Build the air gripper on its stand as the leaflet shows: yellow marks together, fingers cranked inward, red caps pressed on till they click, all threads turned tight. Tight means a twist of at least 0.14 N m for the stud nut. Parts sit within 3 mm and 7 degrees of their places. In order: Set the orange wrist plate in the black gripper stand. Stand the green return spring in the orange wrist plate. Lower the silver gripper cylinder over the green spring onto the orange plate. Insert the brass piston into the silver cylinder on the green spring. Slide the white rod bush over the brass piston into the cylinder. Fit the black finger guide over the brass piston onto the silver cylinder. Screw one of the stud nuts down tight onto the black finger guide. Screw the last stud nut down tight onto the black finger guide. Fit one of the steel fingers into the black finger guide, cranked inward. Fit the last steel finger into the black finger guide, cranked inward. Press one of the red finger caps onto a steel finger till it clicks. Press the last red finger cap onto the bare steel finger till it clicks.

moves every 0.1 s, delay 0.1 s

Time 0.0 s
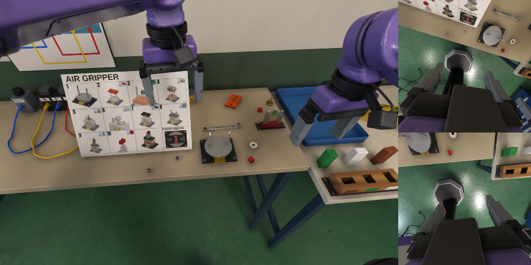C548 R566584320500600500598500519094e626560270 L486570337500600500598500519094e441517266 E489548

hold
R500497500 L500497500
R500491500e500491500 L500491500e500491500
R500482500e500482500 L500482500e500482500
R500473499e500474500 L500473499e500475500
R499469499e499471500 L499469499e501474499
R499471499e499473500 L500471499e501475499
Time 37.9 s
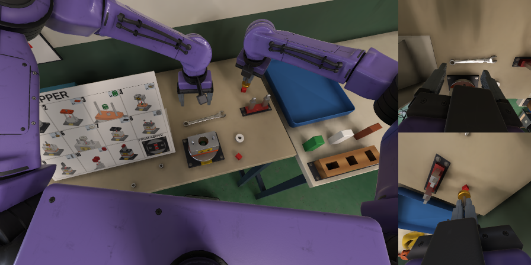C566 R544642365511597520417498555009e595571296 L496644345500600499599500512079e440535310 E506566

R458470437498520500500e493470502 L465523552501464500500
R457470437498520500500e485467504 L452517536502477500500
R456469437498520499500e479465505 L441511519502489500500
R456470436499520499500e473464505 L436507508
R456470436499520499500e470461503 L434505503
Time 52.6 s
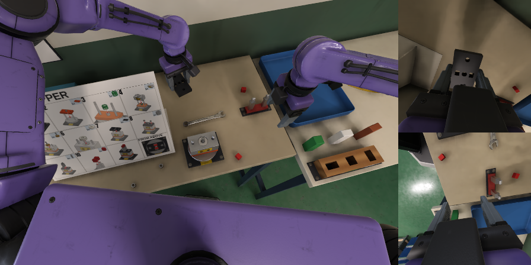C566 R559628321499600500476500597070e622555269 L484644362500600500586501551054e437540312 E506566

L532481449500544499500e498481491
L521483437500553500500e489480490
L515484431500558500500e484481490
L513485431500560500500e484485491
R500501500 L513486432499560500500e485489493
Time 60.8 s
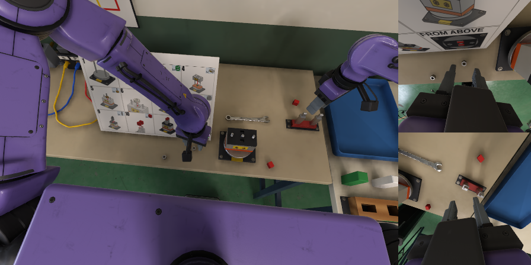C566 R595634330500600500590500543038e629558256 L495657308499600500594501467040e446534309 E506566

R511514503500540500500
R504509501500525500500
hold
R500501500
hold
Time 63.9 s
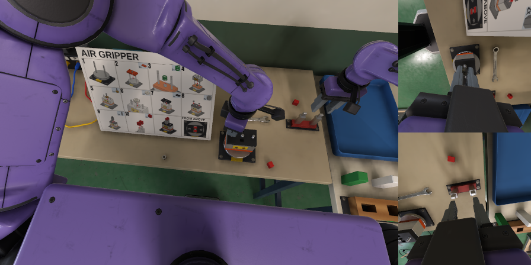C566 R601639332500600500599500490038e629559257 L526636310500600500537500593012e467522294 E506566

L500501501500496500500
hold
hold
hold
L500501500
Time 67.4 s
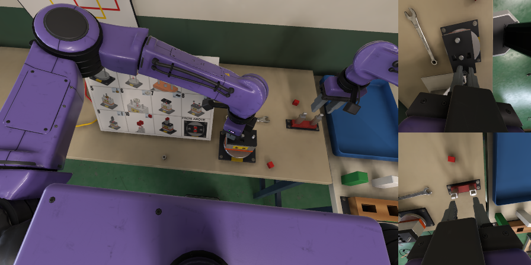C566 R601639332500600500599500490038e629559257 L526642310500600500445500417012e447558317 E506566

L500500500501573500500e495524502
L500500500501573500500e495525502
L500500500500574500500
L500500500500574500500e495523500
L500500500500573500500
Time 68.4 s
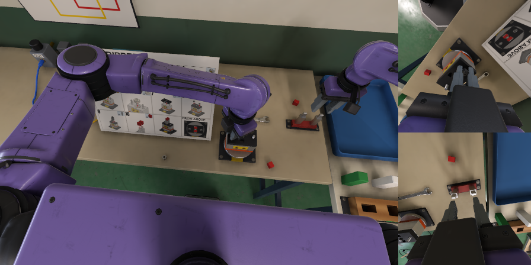C566 R601639332500600500599500490038e629559257 L526642311500600500465500594012e443578317 E506566

L500500499500574500500e498522496
L500500499500570500500
L500500499500549500500
L500500499500526500510
hold
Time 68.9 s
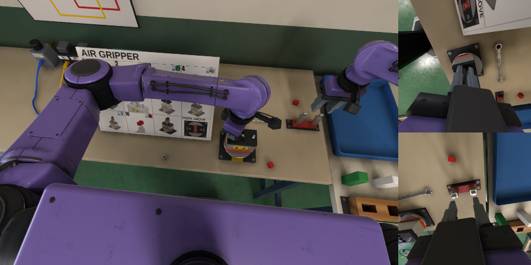C566 R601639332500600500599500490038e629559257 L526642310500600501555499583013e443585316 E506566

hold
hold
L500500500499496500500e500503499
L499500500499477500500e500496501
L499500500500454500500e500491502
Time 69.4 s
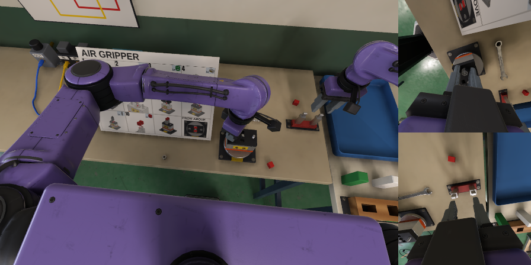C566 R601639332500600500599500490038e629559257 L527642310500600500557500582022e443586316 E506566

L499500500500438500500
L500499500500432500500e502483503
L500500500500431500500
L500500500500430500500e500481503
L499499501500430500500e500480503
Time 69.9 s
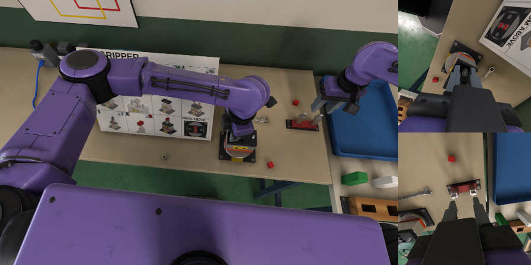C566 R601639332500600500599500490038e629559257 L526642310500600500469500595022e443580317 E506566

L499499500500430500500e502481502
L500499500500430500500
L500500500500430500500e503479501
L500500500500430500500e504481501
L500500500500430500500
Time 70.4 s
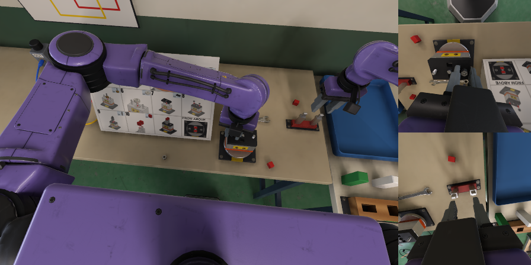C566 R601639332500600500599500490038e629559257 L526642311500600500402500520022e444570318 E506566

L500499500500430500500e506478499
L500500500500430500500e504481499
L499500500500430500500
L500500500500430500500e507478497
L500500500500430500500
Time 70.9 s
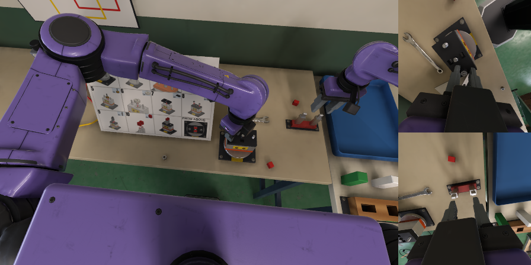C566 R601639332500600500599500490038e629559257 L526643310500600500434500425022e446563317 E506566

L500499500500430500500e509477495
R500499500 L500499500500430500500
L499500499500430500500e509478494
L499500500500430499500
L500499500500431499500e510477492
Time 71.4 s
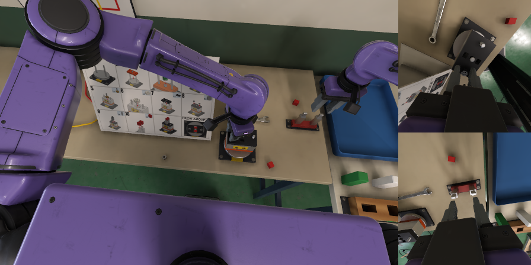C566 R601639332500600500599500490038e629559257 L526642310500600501532501405022e450551315 E506566

L500499500500431499500
L500500500499430500500e514477489
L500500500499430500500
L500500500499430500500e516477485
L500499500500430500500e517476483
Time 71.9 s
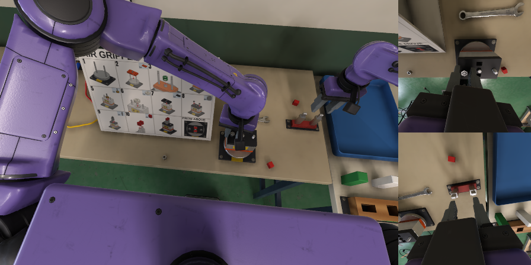C566 R601639332500600500599500490038e629559257 L526642310500600500598500480022e456541310 E506566

L499499500500430500500
L500499500500430500500e519478480
L500500500500434500500
L500500500500454500500
L500500500501476500478
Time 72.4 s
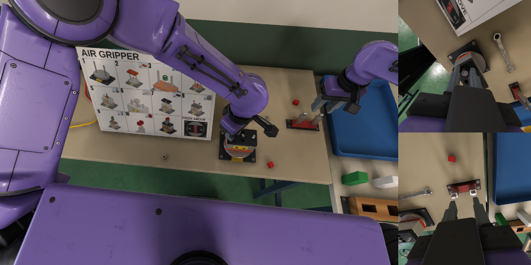C566 R601639332500600500599500490038e629559257 L526642310500600500564500577022e466530301 E506566

hold
L499500500
hold
hold
hold
L499500500499524500500e489509512
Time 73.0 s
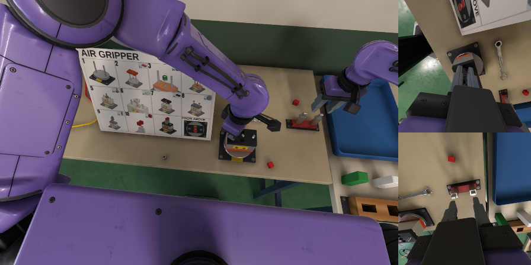C566 R601639332500600500599500490038e629559257 L526642310500600501559500581012e467529299 E506566

L499500500499547500500
L499500500499564500500e477522523
L499500500500568500500
L499500500500569500500e478526521
L499500500500570500500
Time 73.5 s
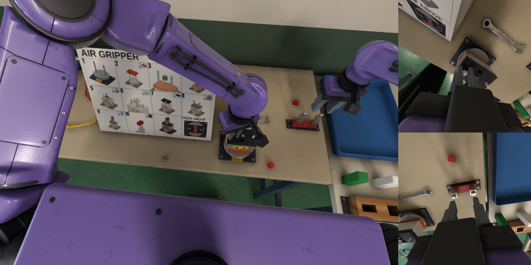C566 R601639332500600500599500490038e629559257 L526642310500600500598500520012e461535306 E506566

L499500500500570500500e481527517
L499500500500570500500
L499500500500569500500e485527513
L500500500500569501500
L500500500500569500500e488528510
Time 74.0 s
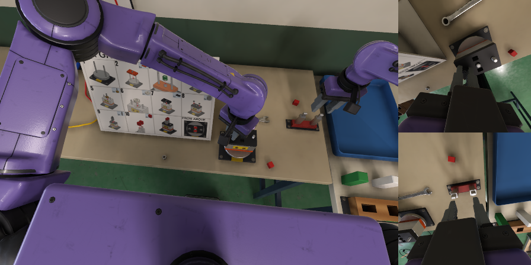C566 R601639332500600500599500490038e629559257 L526642310500600500566500425012e453546313 E506566

L500500500500570500500
L500500500500570500500e489526507
L500500500500570500500
L500500499500570500500e490526505
L500500499500570500500
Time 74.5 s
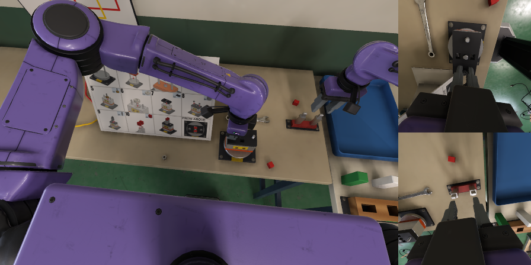C566 R601639332500600500599500490038e629559257 L526642310500600500468500405012e448557316 E506566

L500500499500570500500e493524503
L500500499500570500500
L500500499500570500500e494522502
L500500499500570500500e493522501
Re500500500 L499500499500570500500
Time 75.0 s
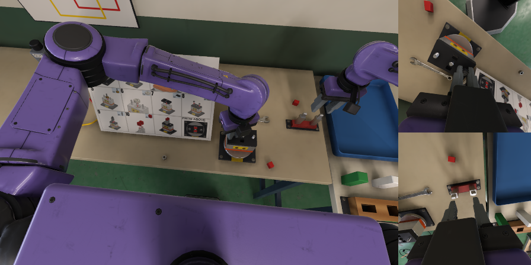C566 R601639332500600500599500490038e629559257 L526642311500600500402500480012e445566317 E506566

L499500499500570500500e496523499
L499500499500570500500
L499500499500570500500e497522498
L499500499500570500500
L499500499500570500500e496520498
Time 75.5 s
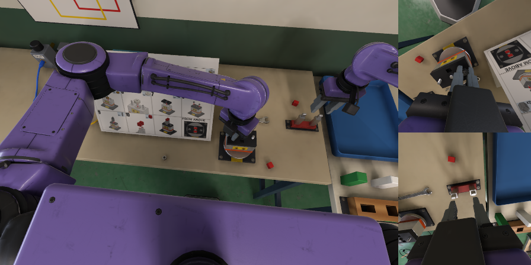C566 R601640332500600500599500490038e629559257 L526643311500600500434500575012e443576317 E506566

L499500499500570500500e497521497
L499500499500570500500
L499500499500570500500e498519496
L499500499500566500500
L499500500500546500500e500513497
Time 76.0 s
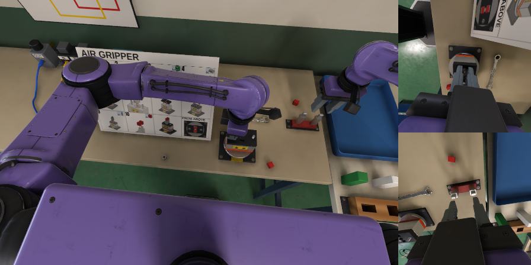C566 R601639332500600500599500490038e629559257 L526642310500600500532499595012e442584316 E506566

L499500500500524501510
hold
hold
hold
L500500500500496500500
L500500500500477500500e499495501
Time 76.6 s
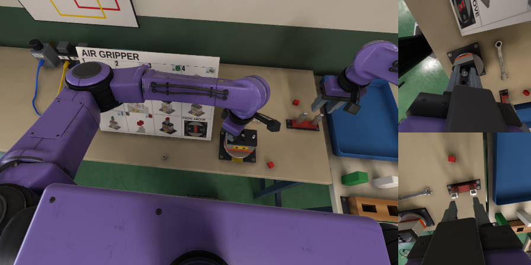C566 R601639332500600500599500490038e629559257 L526642310500600500559500581022e443587315 E506566

L499500500500455500500
L499500500500438500500e501486503
L500500499500432499500
L500500499500430499500e502484503
L500499500500430499500
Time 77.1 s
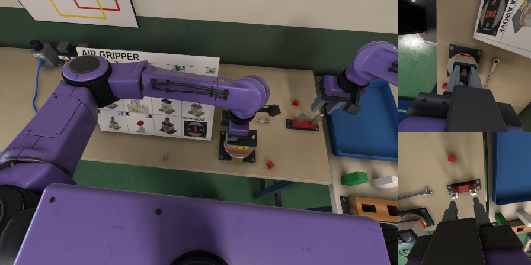C566 R601639332500600500599500490038e629559257 L526643310500600500500500600022e443582316 E506566

L500500500499430500500e501480503
L500499500500430500500e503482502
L500500500500430500500
L500499500500430500500e504480501
L499500500500430500500
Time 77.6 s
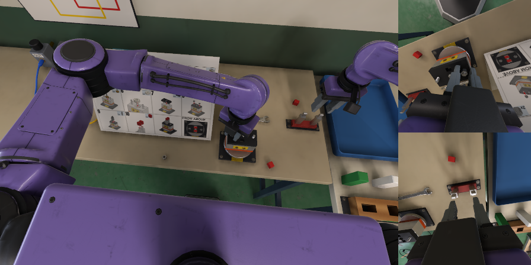C566 R601639332500600500599500490038e629559257 L526642310500600500413500550022e444574317 E506566

L500499500500430500500e504480500
L500500499500430500500
L500500499500430500500e505481499
L500500500500430500500
L500499500499430500500e505480498
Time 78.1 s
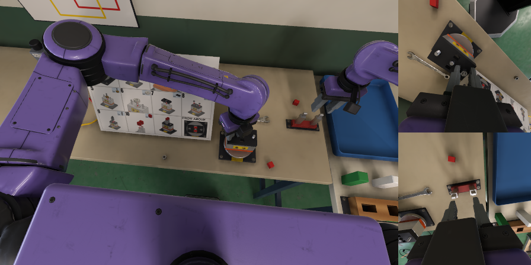C566 R601639332500600500599500490038e629559257 L526642310500600501414500450022e446564317 E506566

L500499500500430500500
L500500500500430500500e507478496
L500500500500430500500
L500500500500431500500e508478494
L499499500500431500500
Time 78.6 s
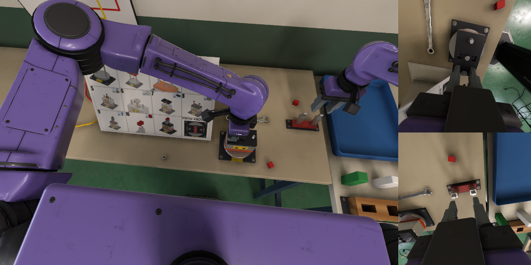C566 R601639332500600500599500490038e629559257 L526643310500600500511500401022e450553315 E506566

L499499500500430500500e510477492
L499499500500430500500
L500500500500430499500e514476489
L500500500500430499500e514476488
L500500500500430500500
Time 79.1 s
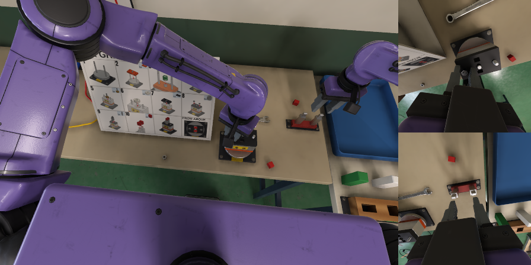C566 R601639332500600500599500490038e629559257 L526642310500600500587500450022e454544312 E506566

L500499500500430500500e517476484
L500499500500430500500
L500499500500431500500e518478481
L500500500500434500500
L500500500500454499500
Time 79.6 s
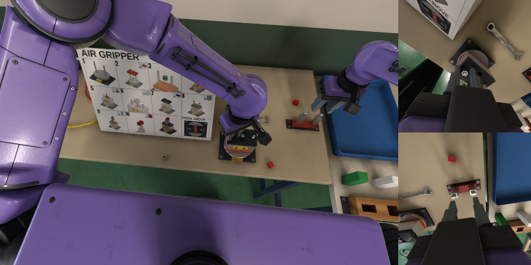C566 R601639332500600500599500490038e629559257 L526642310500600500581500559022e464532303 E506566

L500500501500476499478
hold
L499500500500498500500
hold
hold
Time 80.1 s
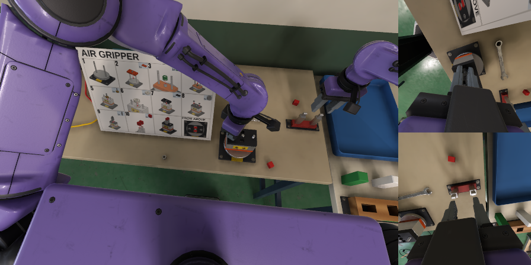C566 R601639332500600500599500490038e629559257 L526642310501600500559500581012e465530301 E506566

hold
L499500500500524501500e491509510
L498500500500547501500
L498500500500564500500e479522522
L499500500499569500500
